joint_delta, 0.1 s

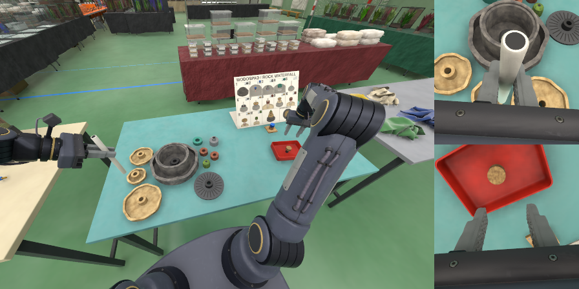R joints 23 21 -25 72 -4 70 -8, 404 -571 117, 7 -4 -100, 60 80 1, 45. L joints 10 13 -1 89 32 74 84, 476 194 225, 19 -74 -64, -97 -25 0, 15. Torso joints 393. Base. Head -21 47. Camera 45 -29 607, 63 -25 -73, -37 -93 0

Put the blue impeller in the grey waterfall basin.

R510562526404521506458500 L500500500500500500500487 B500500500
